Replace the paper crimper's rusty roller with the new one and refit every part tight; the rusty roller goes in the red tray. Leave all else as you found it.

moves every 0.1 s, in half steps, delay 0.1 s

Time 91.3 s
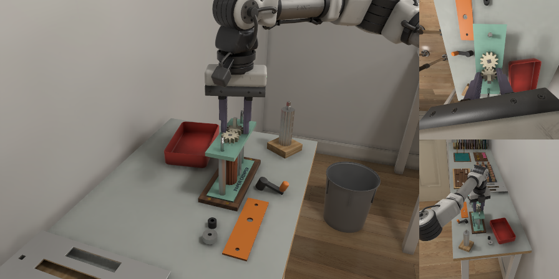C530 R511586406500600501401500512033e589535451

R501456498
R504458501
R517464504500504500500
R536474511500508500500
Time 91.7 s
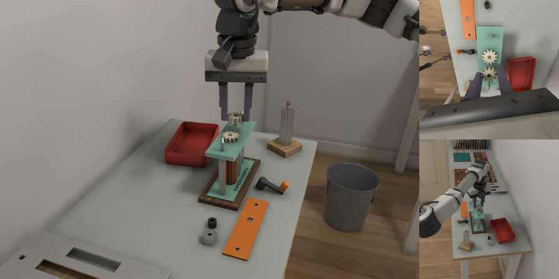C530 R511578406500600501401500512033e589531450

R566504521500514500500
R590532529498520499500
R597560529498522499500
R592578525498522499500
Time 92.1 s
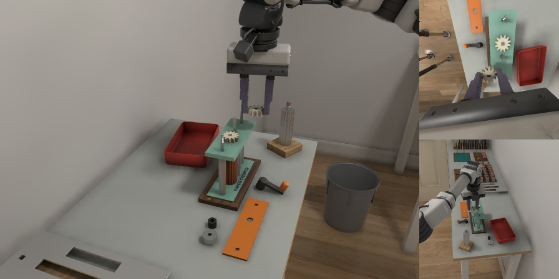C530 R524578410500600501402500522033e601530457

R576596521500518497500
R558606518501514498500
R535604510500508500500
R517592504
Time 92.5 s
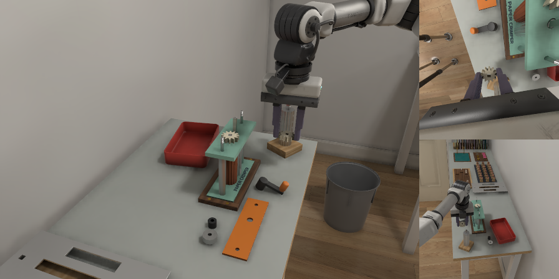C530 R540597415501600501406500535033e616538464

R506570502
R502548501500500500513
R500522500
R498506499
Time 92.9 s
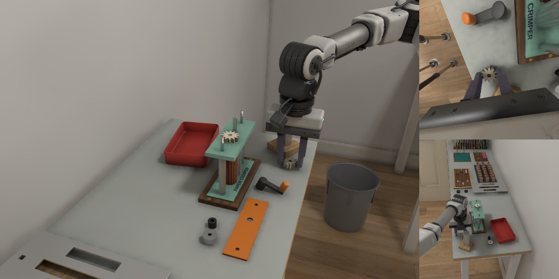C530 R543613415500600500407500536033e617545466

hold
R500500500
hold
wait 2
R500478500
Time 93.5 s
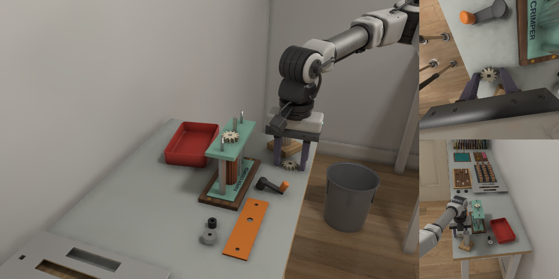C530 R542614415500600500407500536046e617546466

R498450499
R489420495
R478400490
R461392483
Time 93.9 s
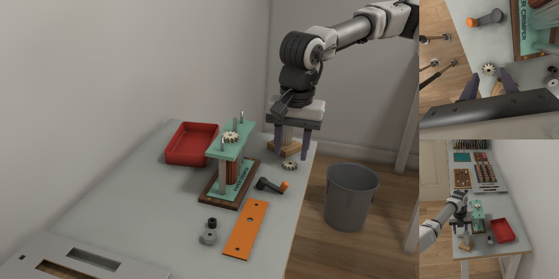C530 R542604415500600500407500536046e617541465

R445394474
R429404465
R417418459
R406442454
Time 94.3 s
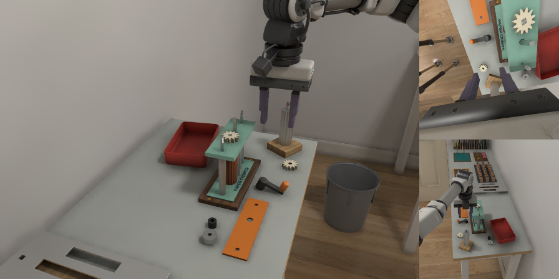C530 R530582410500600500407500536046e606530459

R403470454
R420514464
R444550475502498501500
R472562488
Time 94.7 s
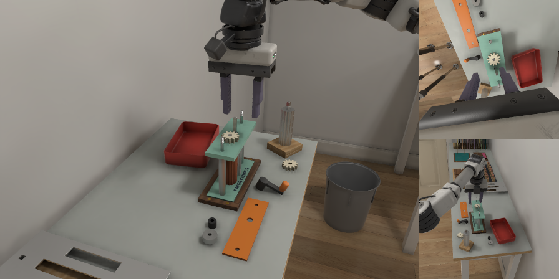C530 R512575400501600500407501536046e588528448

R491554496500500500460
R498530499499500502460
R500510500499500502460
hold
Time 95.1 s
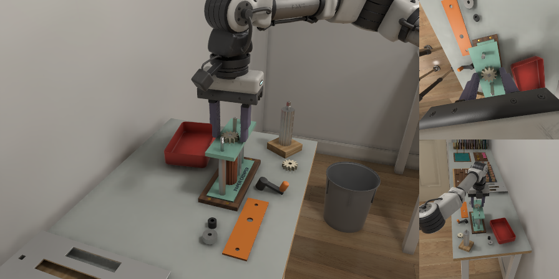C530 R508586399500600500406500535040e584533447

R500500500500500500467
hold
hold
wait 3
R500486500
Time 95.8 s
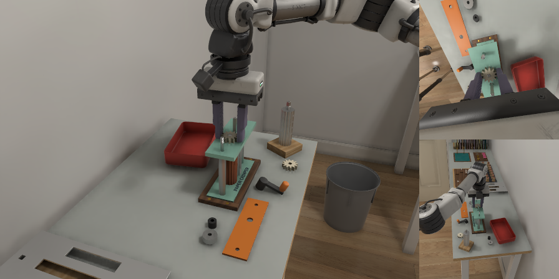C530 R508586399500600500406500535033e584533447

R500468500
R500452500
R504446501
R525458503
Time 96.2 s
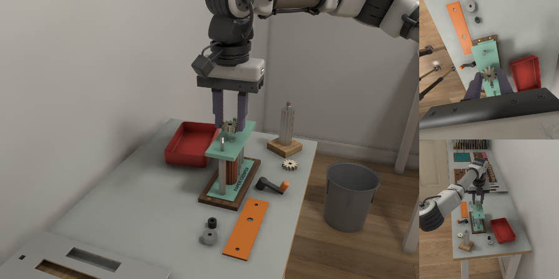C530 R508578399500600500406500535033e585530446

R553478505
R578510508
R591538510500502500500
R590566511
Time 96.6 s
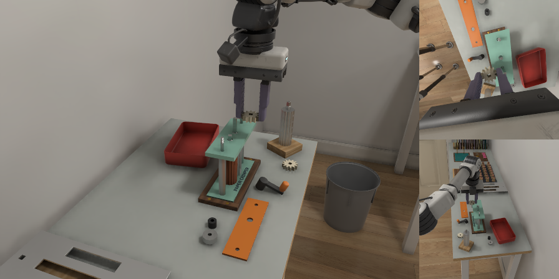C530 R520577400500600501406499535033e592527450

R579584509
R560600505
R544606504
R528600502
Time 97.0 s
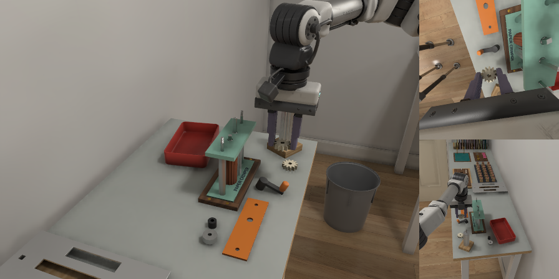C530 R535595402500600500407500536033e604533459

R516588501
R507568500
R502544501500500500513
R500520500
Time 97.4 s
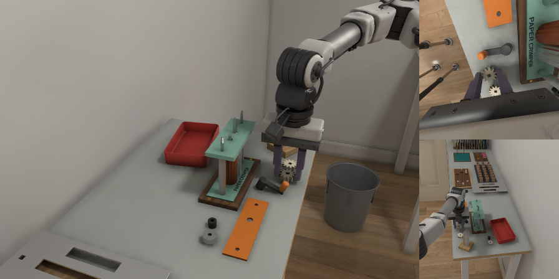C530 R539612402500600500407500536033e606542462

R500506500
hold
hold
hold
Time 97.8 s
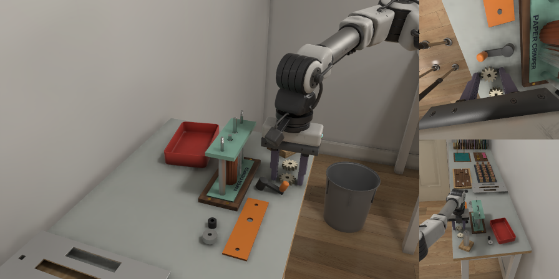C530 R539614402500600500407500536046e605543462

hold
hold
R498480499
R498456499500500500523
R497426500
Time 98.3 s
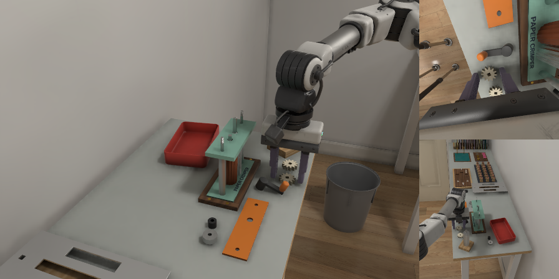C530 R538609402500600500407500536046e606541462

R494406501
R484392501
R473392501
R454398500
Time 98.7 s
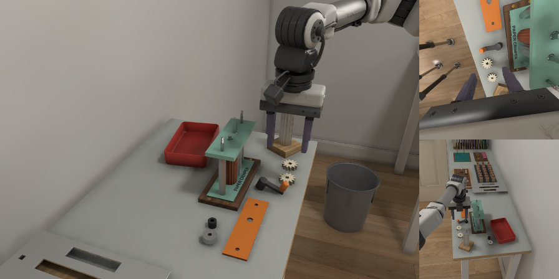C530 R535588402500600500407500536069e606531459

R437414500
R416448502
R403488503
R411530501
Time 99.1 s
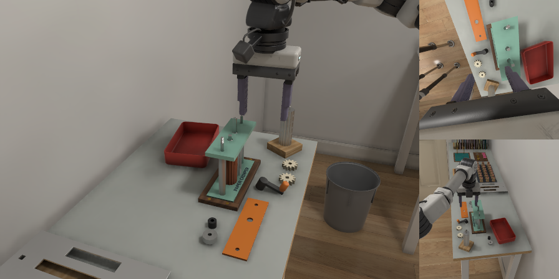C530 R521575402500600500407500536069e598527454

R433558502
R463562501
R487550501
R499528502
